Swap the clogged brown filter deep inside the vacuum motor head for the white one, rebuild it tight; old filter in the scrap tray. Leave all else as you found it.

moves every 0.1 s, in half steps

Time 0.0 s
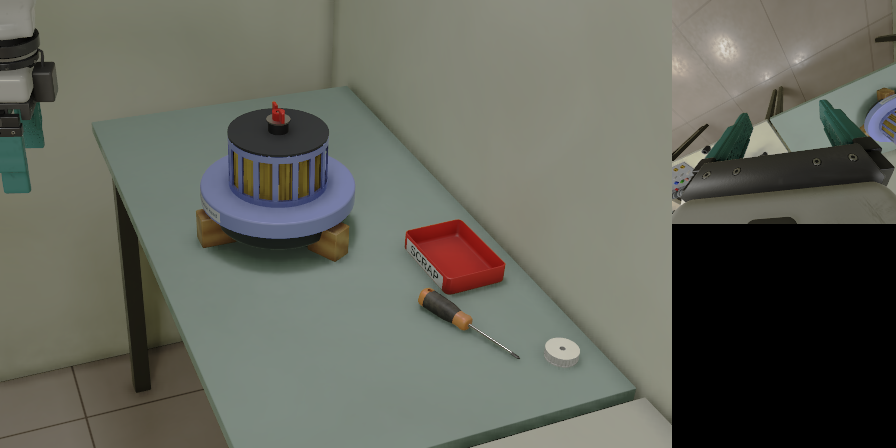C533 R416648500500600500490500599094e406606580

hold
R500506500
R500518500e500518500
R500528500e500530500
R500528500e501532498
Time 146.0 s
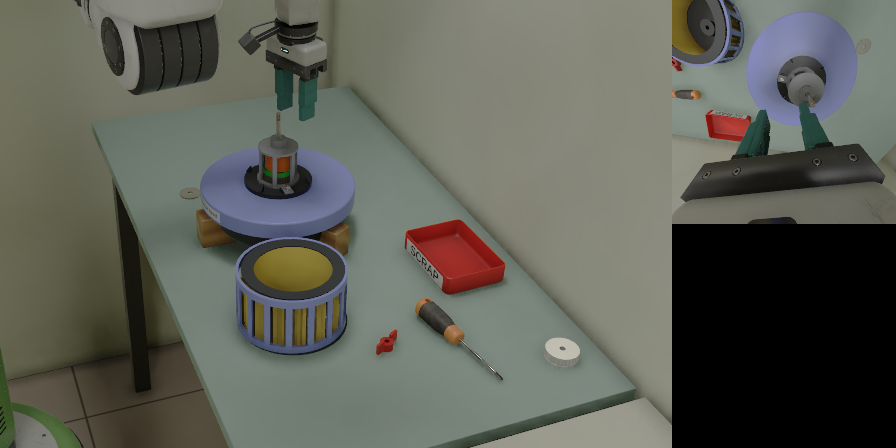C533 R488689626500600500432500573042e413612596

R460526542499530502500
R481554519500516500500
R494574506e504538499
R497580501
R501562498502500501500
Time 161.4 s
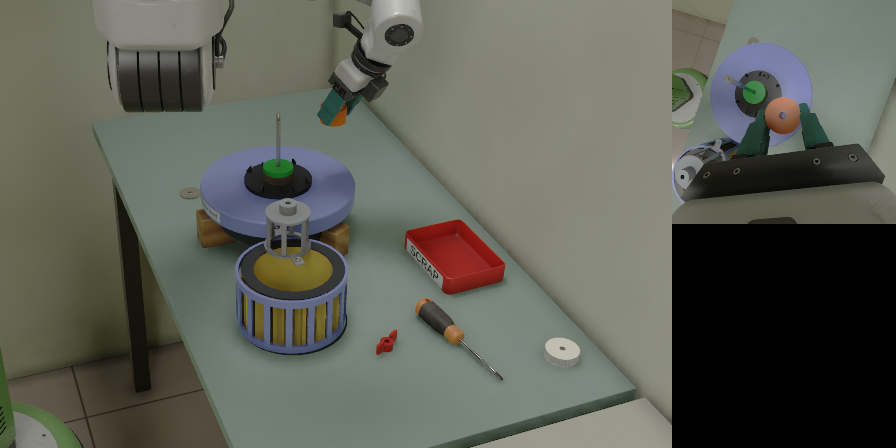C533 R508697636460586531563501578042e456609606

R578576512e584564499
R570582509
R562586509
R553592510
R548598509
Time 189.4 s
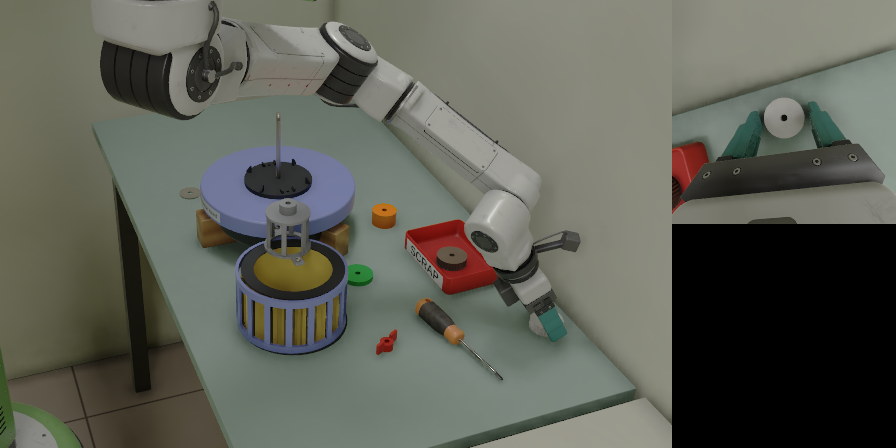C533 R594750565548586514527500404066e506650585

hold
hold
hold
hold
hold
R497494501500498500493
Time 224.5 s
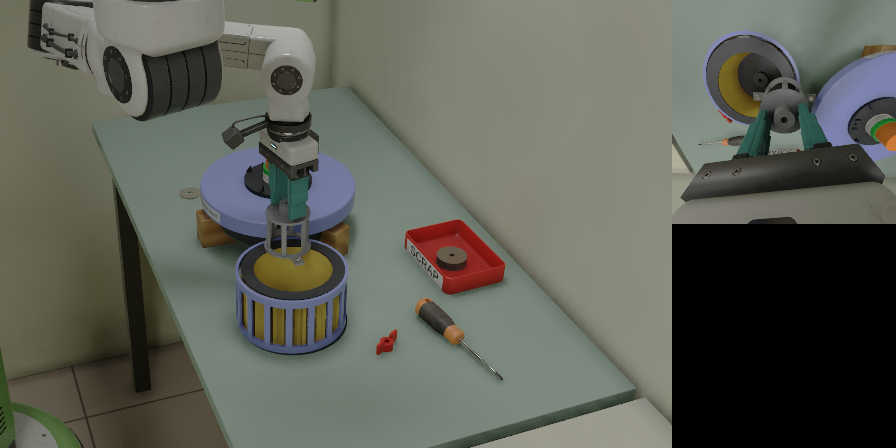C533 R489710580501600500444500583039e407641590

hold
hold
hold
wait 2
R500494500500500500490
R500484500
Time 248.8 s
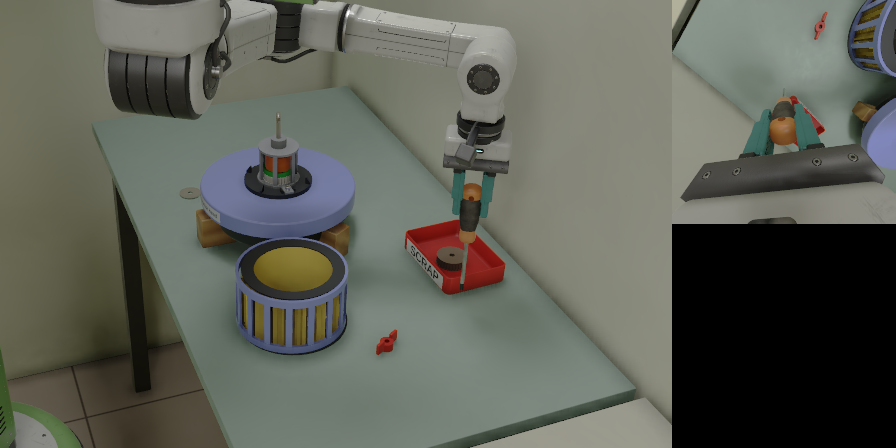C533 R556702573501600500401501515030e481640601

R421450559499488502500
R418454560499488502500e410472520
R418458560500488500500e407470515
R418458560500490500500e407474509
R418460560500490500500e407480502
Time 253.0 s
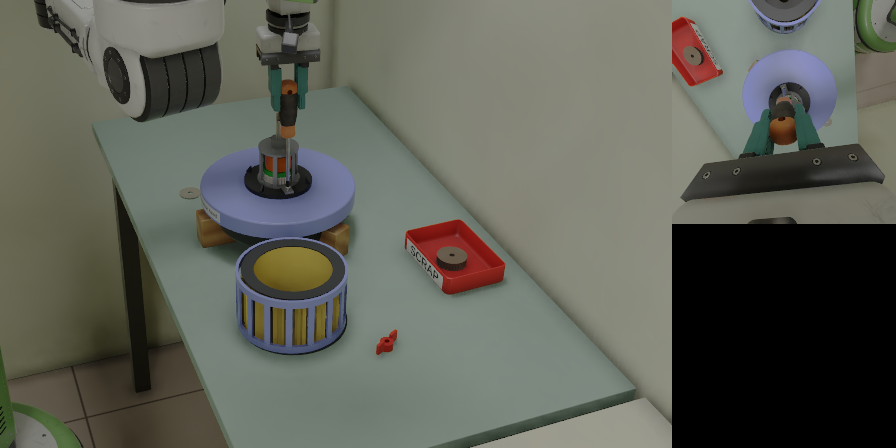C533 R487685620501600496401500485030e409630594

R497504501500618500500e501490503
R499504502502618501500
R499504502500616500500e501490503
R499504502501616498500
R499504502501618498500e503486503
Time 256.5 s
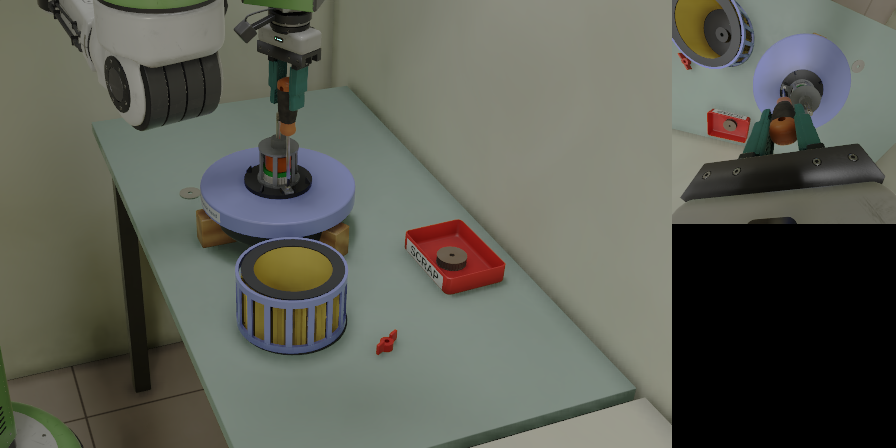C533 R486684620498600496416501554030e410624595

R501500498500384500500
R503500499499384502500
R504498499500386500500
R503500499500386500500e495504496
R503500499500384500500
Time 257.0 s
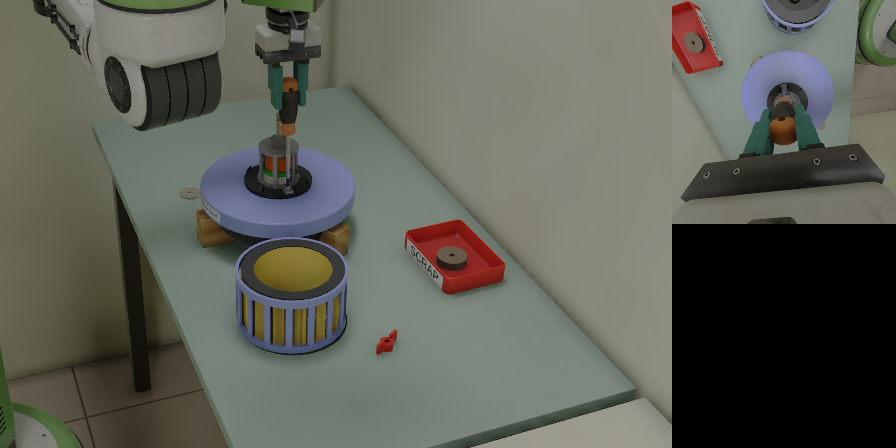C533 R487684620502600497412500453030e409626594

R502500501500384500500e493500496
R502502501500384500500e493500496
R501498503500392500500
R502506501500432500500
R500514500500484500500e498506499
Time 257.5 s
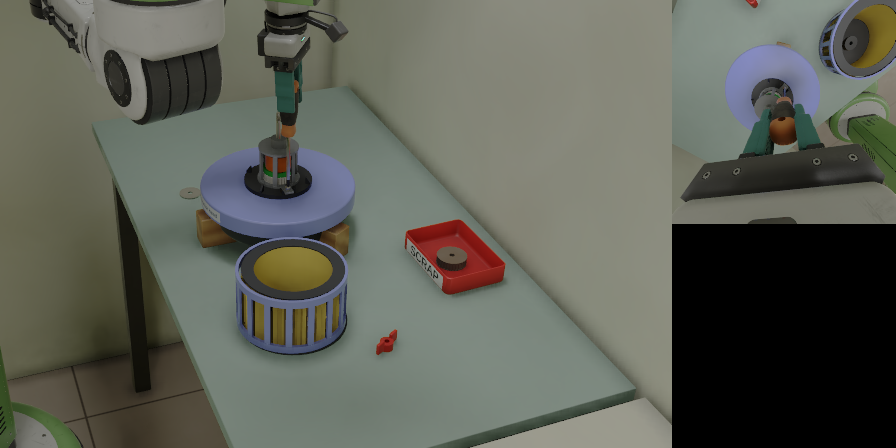C533 R488685620504600499476500403030e408627593

R498510499500544500500e498500499
R498506499500590500500e503498503
R498506499500612500500
R498506499500616500500e507498504
R498506499501618498500
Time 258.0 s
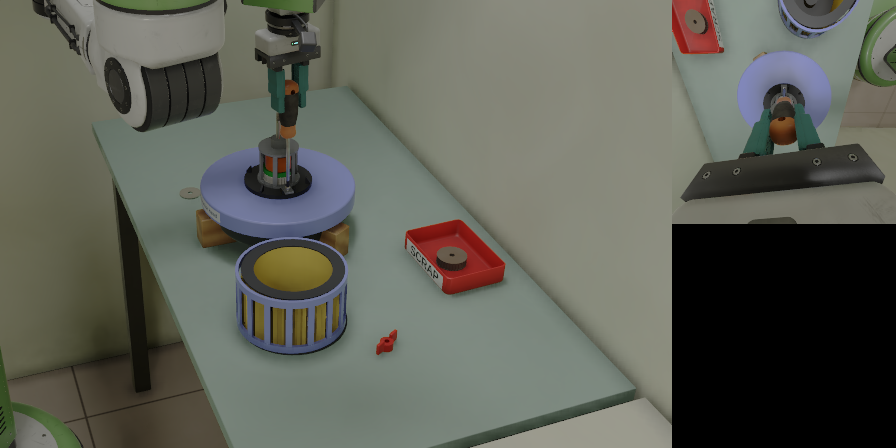C533 R487685620502600496411500455030e408626594

R498506499501618498500
R498506499502618501500e509496505
R497506501501618498500
R497506501501616498500e507494504
R499506502500616500500
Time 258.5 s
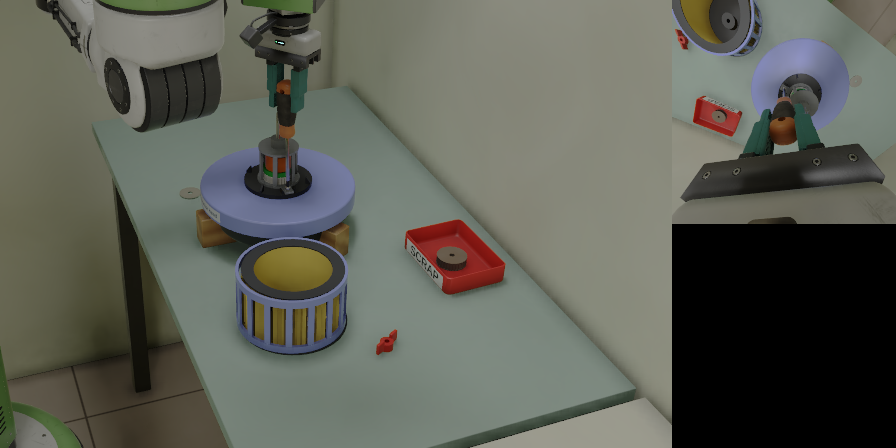C533 R486685621498600496417500556030e410625595

R501506503502618501500e503496505
R499506502501618498500
R499506502501618498500e500494500
R501506503501618498500
R503504503500618500500
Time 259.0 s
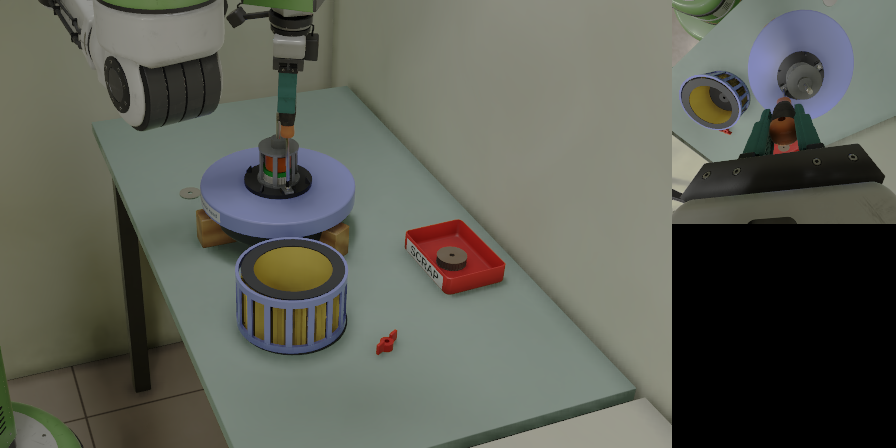C533 R486685621496600500510500599030e410623595

R504504501500618500500e498498499
R502504501501618498500
R502504501501616498500e492498498
R502504501500616500500
R504504499500616500500e496500499
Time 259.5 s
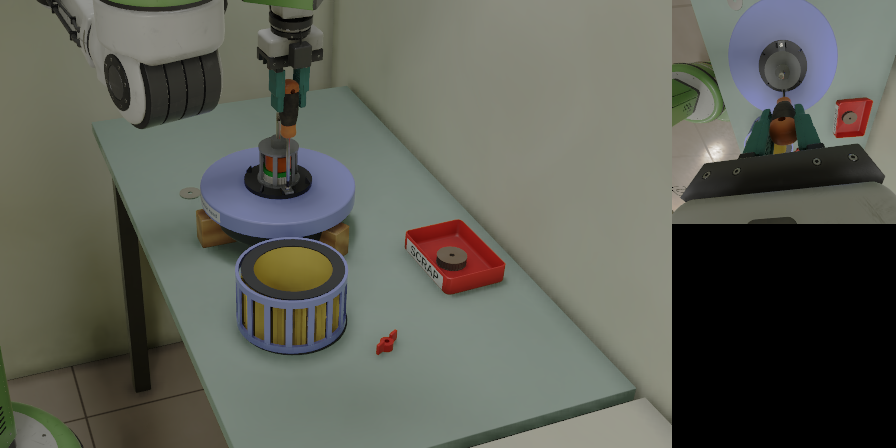C533 R487685622498600504592500538030e410622595

R503504499501616498500
R503504499501610498500e493500496
R503504499500570500500
R503504499500526500500
R500504500
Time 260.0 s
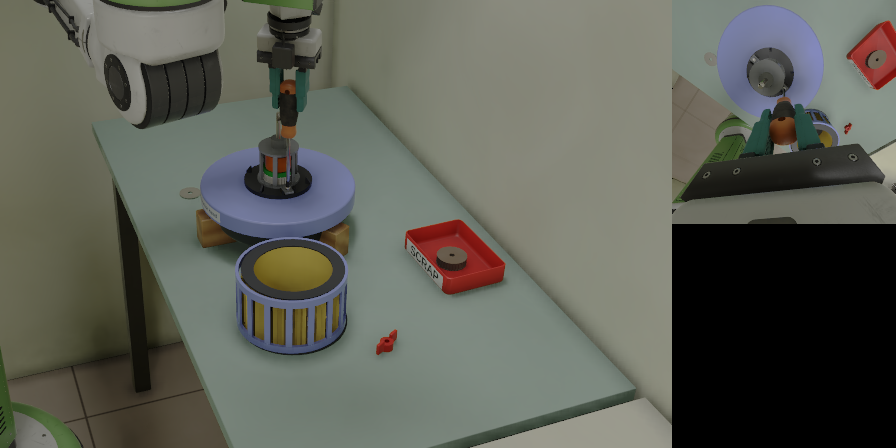C533 R487685622501600504597500477030e409622594

hold
hold
R500498500
R500492500500492500500
R500490500500452500500
R498494499500410500500
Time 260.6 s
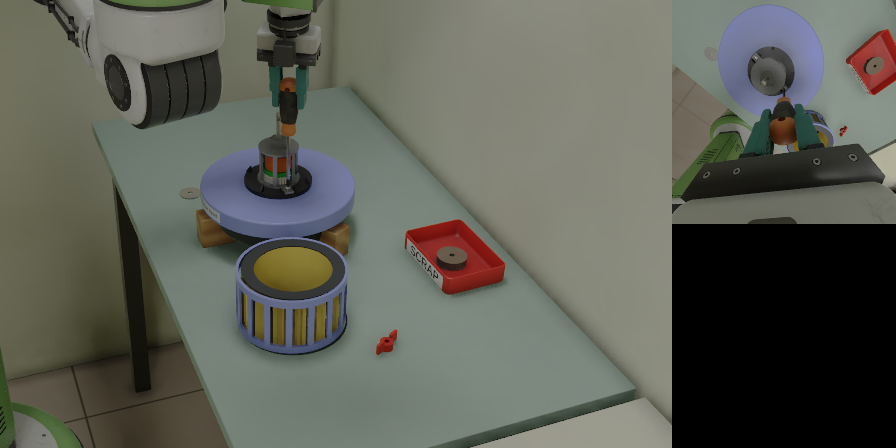C533 R487684622501600504600500491030e408622594

R497500501500390500500e509498505
R497500501500386500500
R496500499499384502500
R497500497499384502500
R499498497500386500500
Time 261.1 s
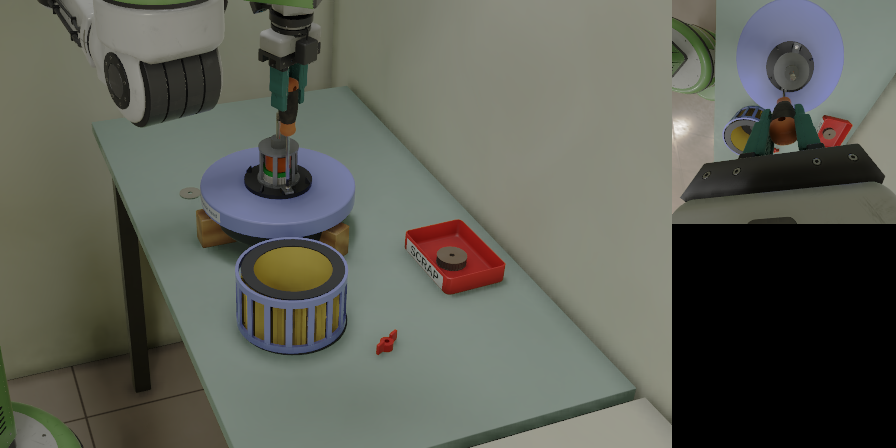C533 R486684622496600502557500582030e410623595

R499498497500386500500e503490503
R499500497500384500500
R499500497500384500500e499496502
R499500497500384500500
R501498498500384500500e498500499
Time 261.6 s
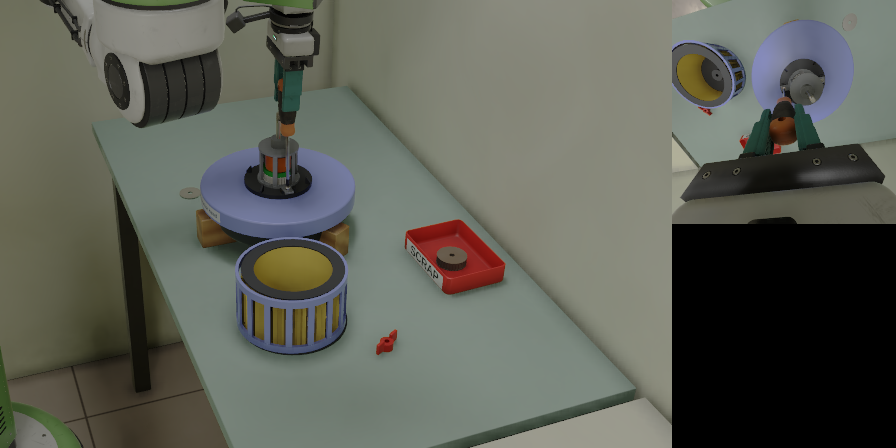C533 R486684621496600498456500590030e410623595

R501500498498384499500
R501500498498384499500e494502498
R503500497500386500500
R503498499500386500500
R503500499500384500500e491502495
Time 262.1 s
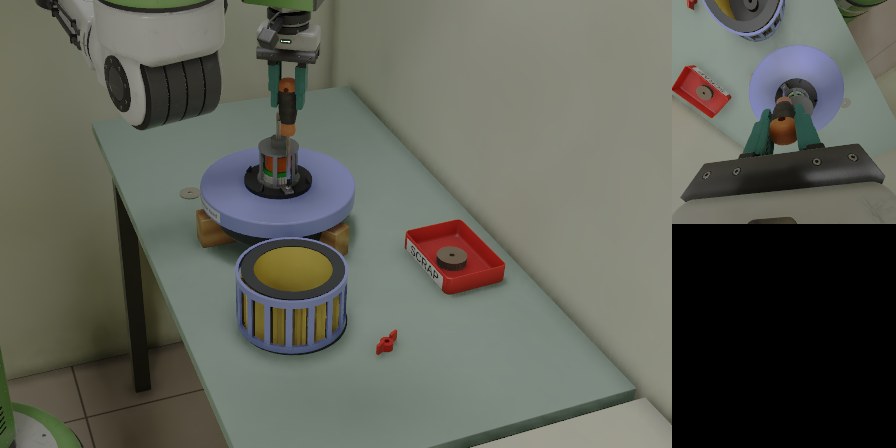C533 R487684620500600496400500504030e409624594

R503500499500384500500
R502498501500384500500e493500496
R502500501498384499500
R502498501498386499500e496496499
R502500501500394500500
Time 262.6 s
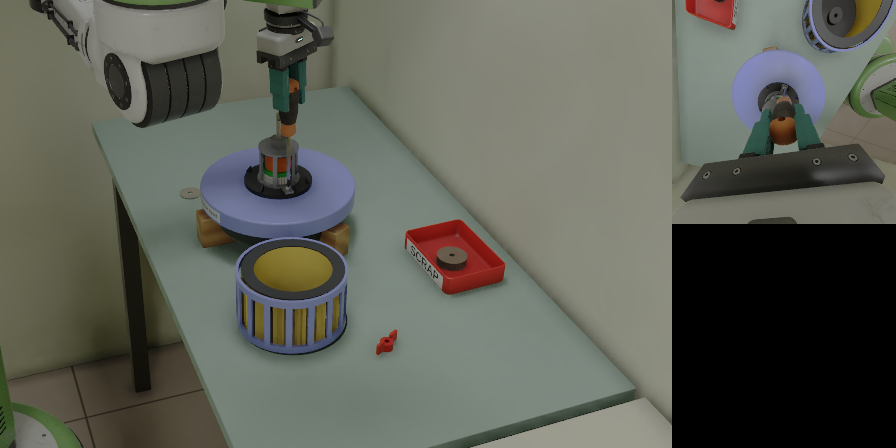C533 R487685620504600497449500414030e407624593

R502506501500432500500
R502512501500482500500
R500510500500542500500
R499506497500590500500e504500501
R496506499500612500500
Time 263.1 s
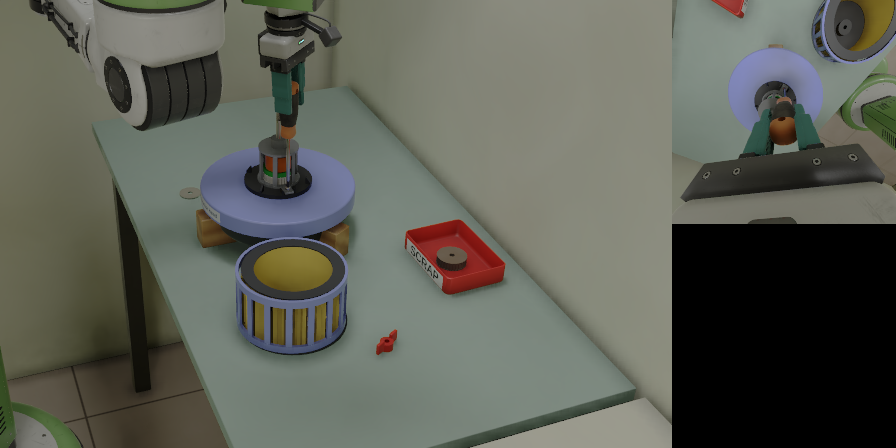C533 R487685620504600498446500416030e408625594

R496506499500618500500
R498506499500616500500e503500503
R498506499500616500500
R497506501500616500500e507498504
R497506501501618498500
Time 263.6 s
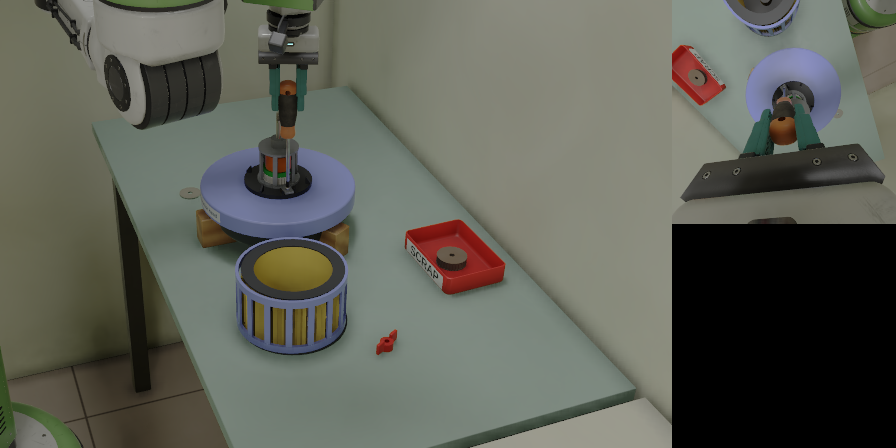C533 R487686620500600495400500507030e410624595

R497506501501618498500e503496503
R499506502503616499500
R499506502501616498500
R499506502501616498500e502498501
R501506503501616498500
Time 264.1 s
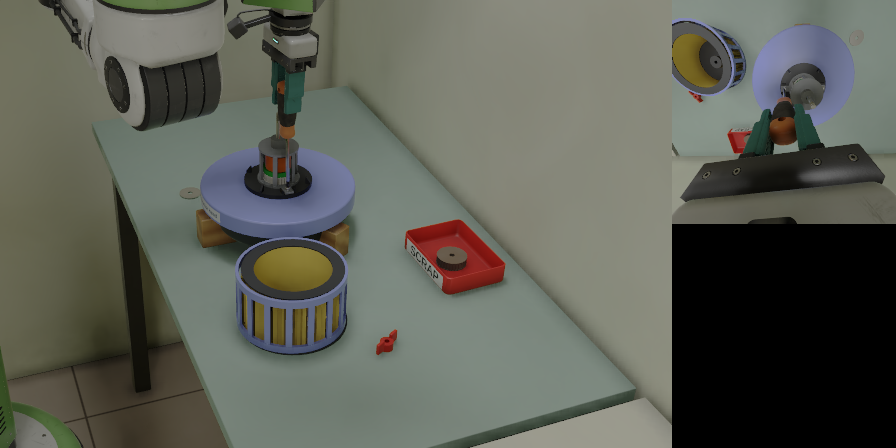C533 R486686621496600498458500591030e411623595

R501506503501616498500e500496500
R501506503501618498500
R502506501501618498500
R504506501501616498500e498500499
R504506501500616500500
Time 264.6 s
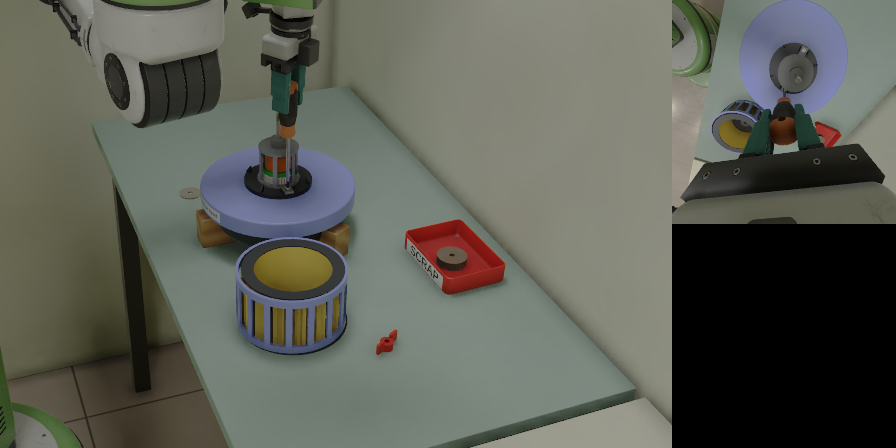C533 R486686622496600503560500580030e410622595

R504506501501616498500
R503506499501616498500e493504496
R503506499501616498500
R503504499500610500500e495500496
R503504499500570500500
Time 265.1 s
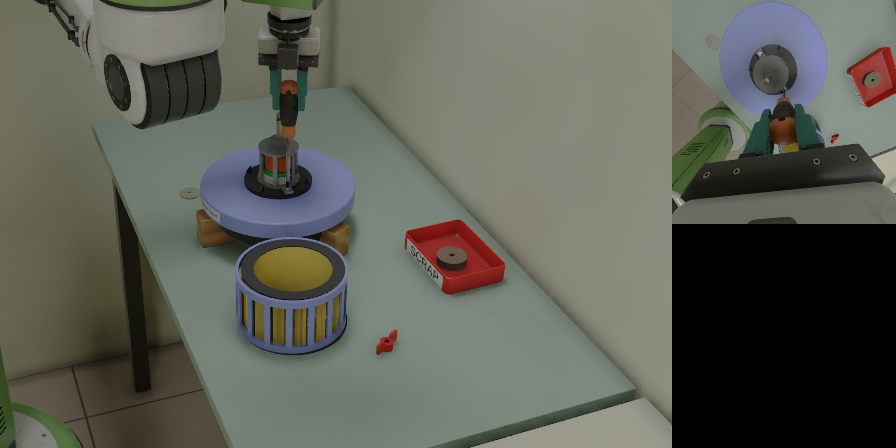C533 R487686622501600504599500488030e409622594

R500504500500526500500
R500504500
hold
hold
R500498500
R500492500500492500500
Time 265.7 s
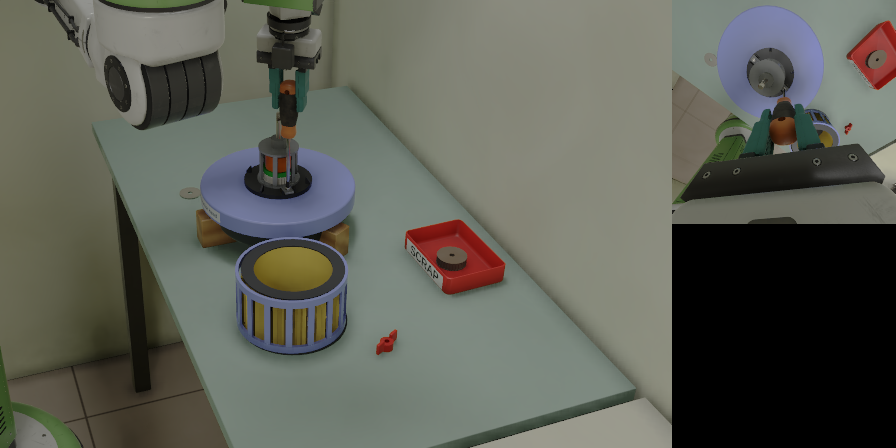C533 R487685622501600504597500478030e408622594

R498492499500452500500
R497494501500410500500e507496504
R497498501500390500500e506492502
R498500499500386500500
R499500497500384500500e509502505
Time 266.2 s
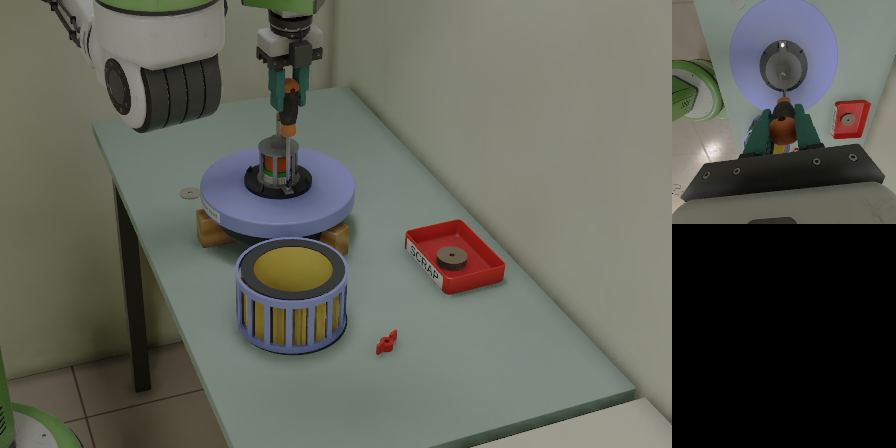C533 R487685622498600504580500560030e409621594

R498496499500384500500
R496502499500386500500
R497502497500386500500
R499498497499384502500
R499500497497384501500
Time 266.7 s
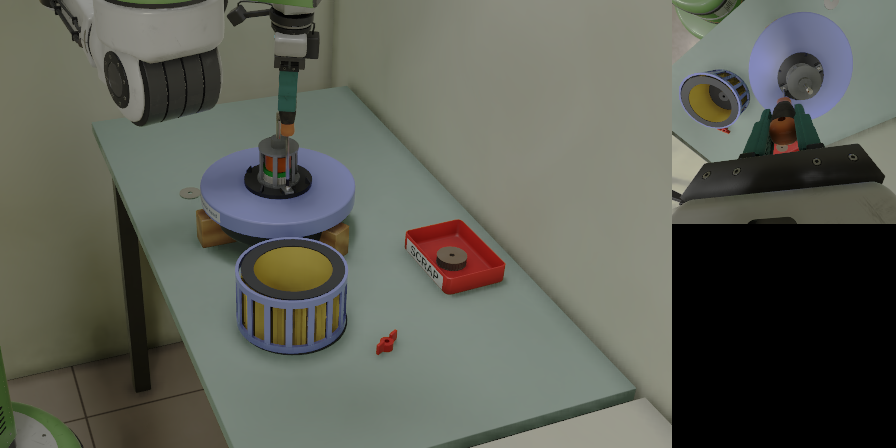C533 R486685621495600499486500599030e411623595

R501500496500384500500
R501498496500384500500
R501500498500384500500
R501500498500384500500e492466498
R503500499500386500500
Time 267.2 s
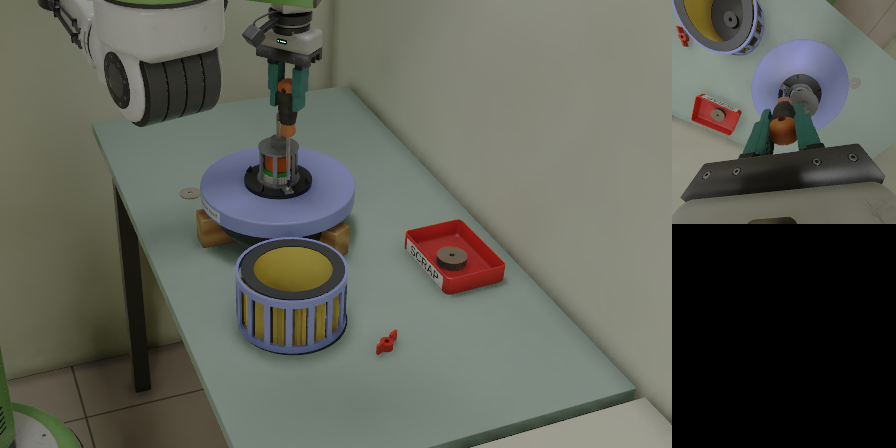C533 R486685621498600496406500535030e410624595

R503498499500386500500e492482498
R503500499498384499500
R502498501500384500500e491498495
R502500501500384500500
R503500499500386500500e492496498
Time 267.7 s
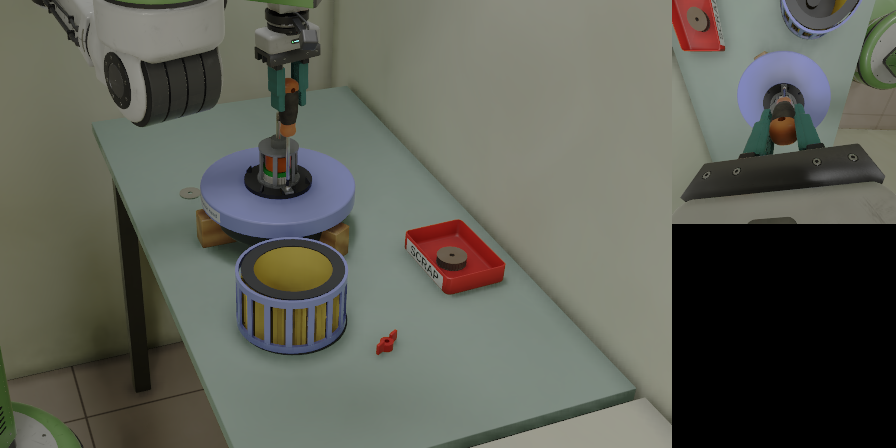C533 R487685620503600496424500435030e408622594

R504498501500386500500
R501500503500392500500
R500508500500432500500e496500499
R500512500500474500500
R500508500
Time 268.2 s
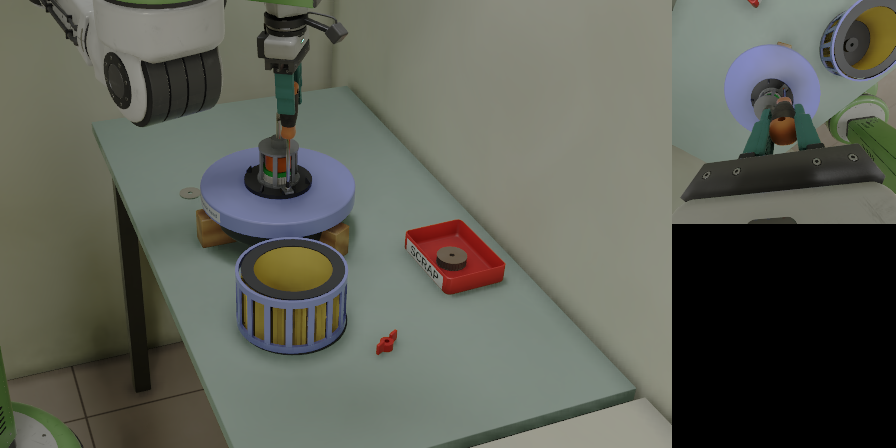C533 R488686621504600499477500403030e407622593

R500506500
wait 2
R500506500500546500500
R499506497500592500500e501504503
R499506497501610498500
R496506499501612498500
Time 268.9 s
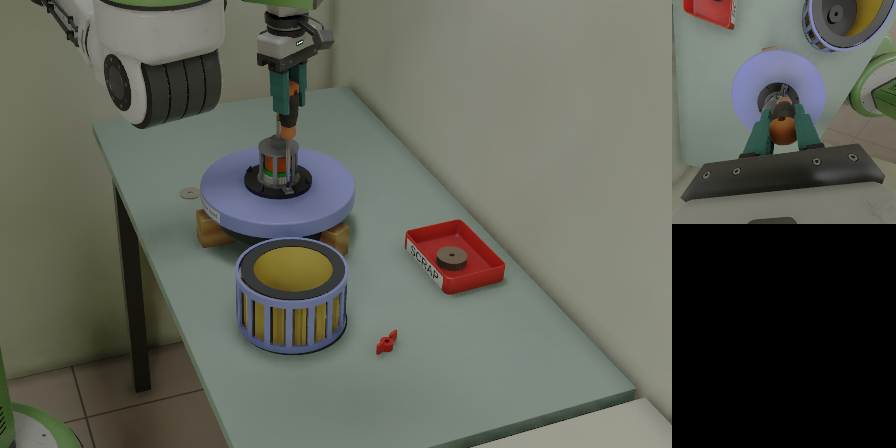C533 R487686620503600497432500427030e408623594

R498506499500614500500e507502504
R498506499500614500500
R498506499500612500500e507498504
R497506501500612500500
R497506501500614500500e505500504
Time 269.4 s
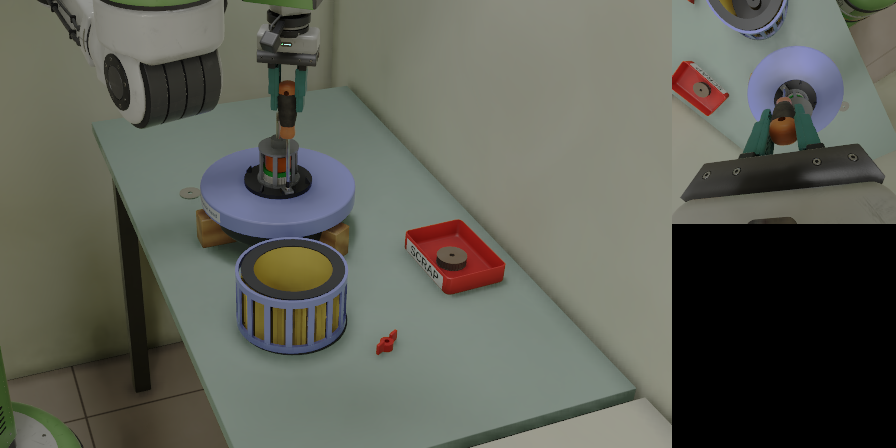C533 R487686620499600495402500520030e410622595

R497506501501614498500
R497506501501612498500e503500503
R499506502500612500500
R501506503500614500500e503498503
R501506503500614500500
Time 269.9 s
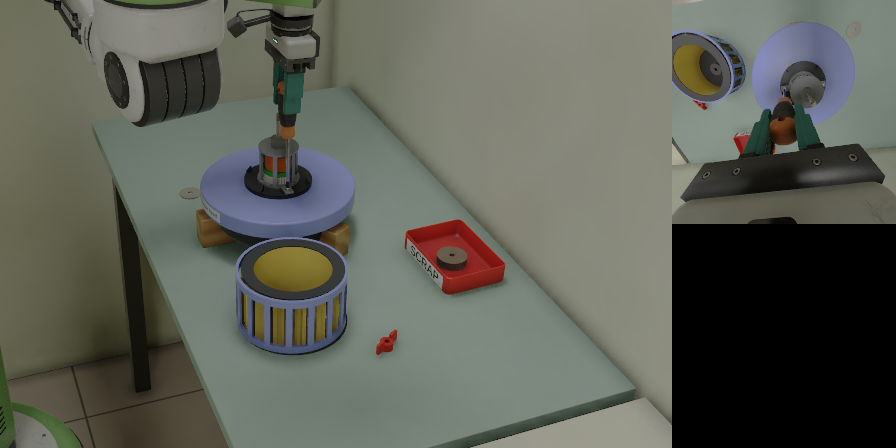C533 R486686621496600498467500594030e411621595

R501506503501612498500
R501506503501612498500
R501506503501614498500
R502506501500614500500
R502506501500612500500
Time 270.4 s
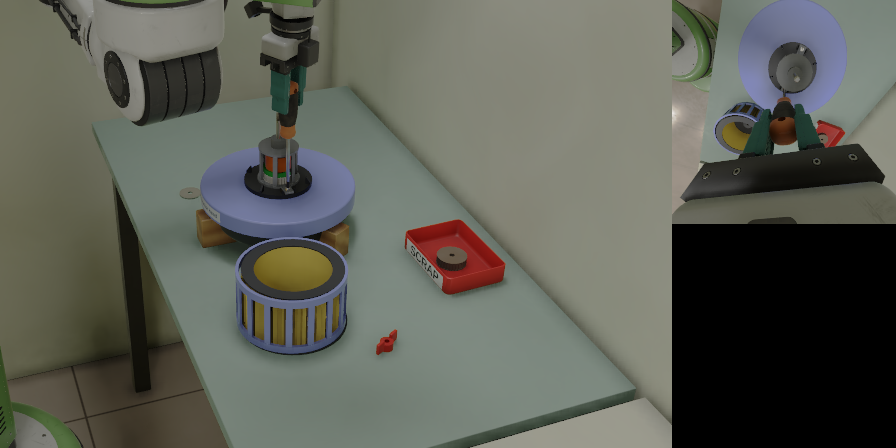C533 R486686622496600503564500577030e410622595

R502506501500612500500
R502506501501614498500
R503506499500614500500
R503506499500612500500
R503506499500606500500
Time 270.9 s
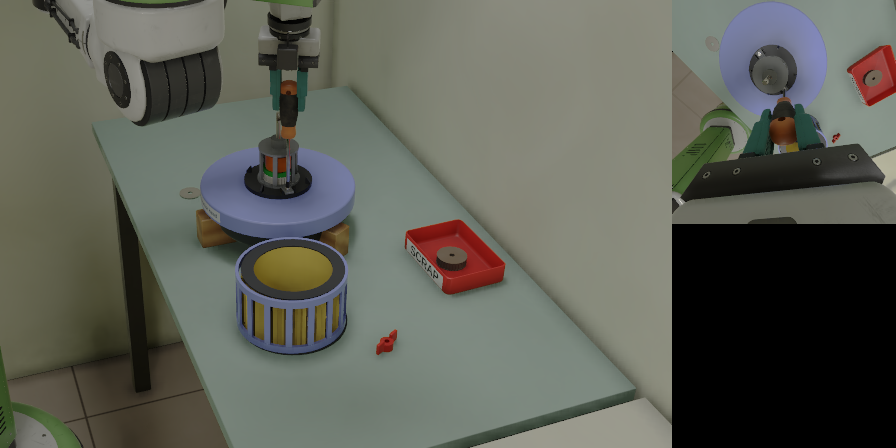C533 R487686622501600505599500486030e408624594

R503506499500568500500
R500506500500526500500
R500506500
hold
R500504500
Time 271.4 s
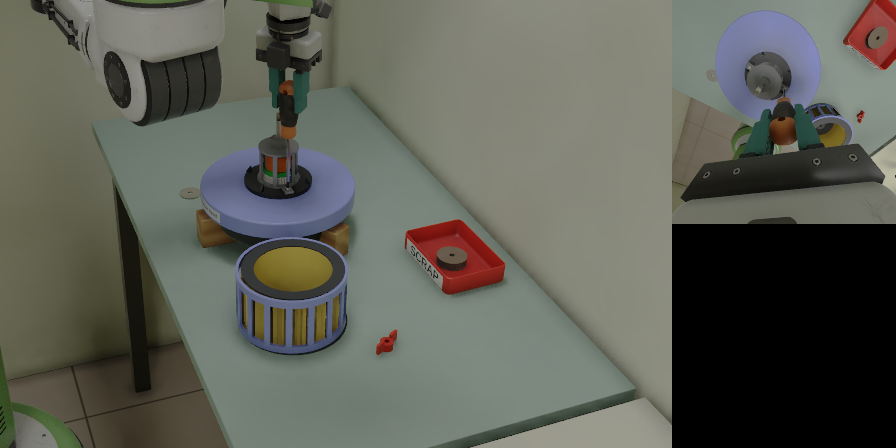C533 R487686622502600504591500458030e408625594

R500498500
R500492500500494500500
R500492500500456500500
R497496501500414500500
R497500501500394500500
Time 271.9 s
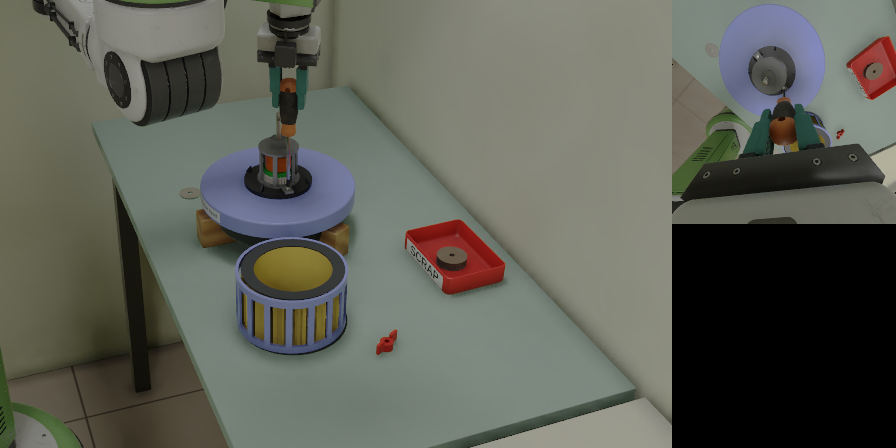C533 R487685622500600505600500499030e408625594

R498500499500390500500
R498498499500390500500
R498498499500390500500
R498500499498390499500
R496500499498390499500
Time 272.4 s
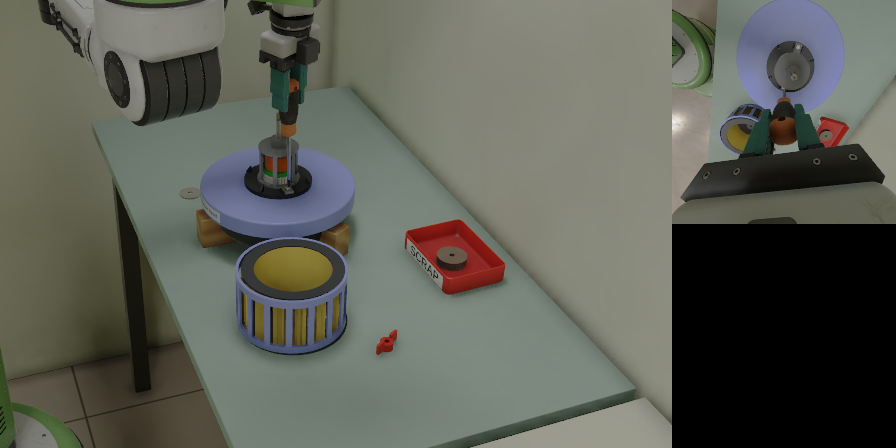C533 R487685622497600502553500585030e410629595

R496500499499390502500
R499500497499390502500
R501500496500390500500
R499498496500390500500
R499500497500390500500
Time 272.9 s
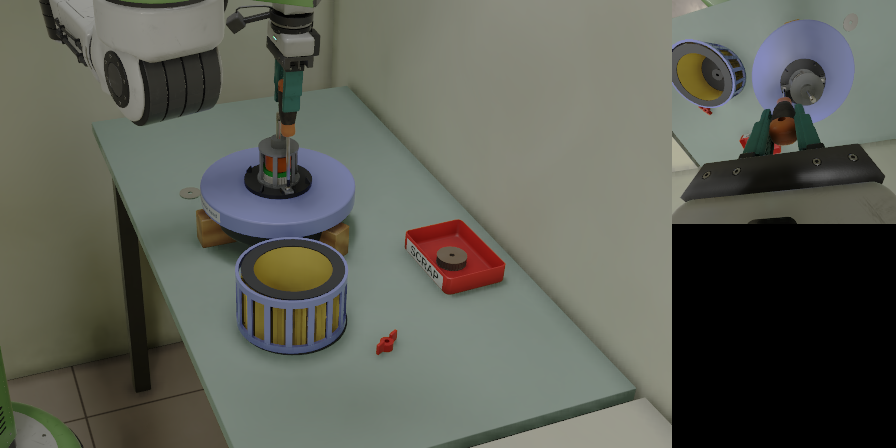C533 R486685621496600498456500590030e411635594

R501500498500388500500
R501500498500388500500e490388505
R503500499500390500500
R497498501498382499500
R501500498498384499500
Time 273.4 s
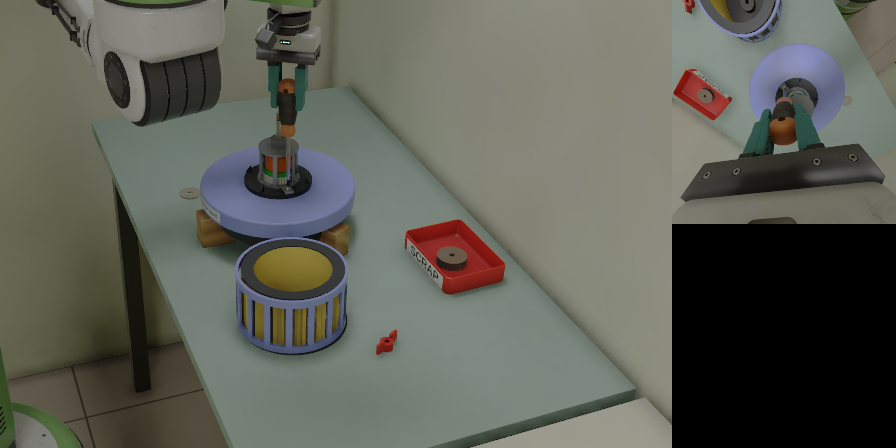C533 R487685620500600495400500508030e410623595

R503498499500390500500
R503498499500390500500
R503500499500390500500
R502500501500390500500
R501500503500390500500
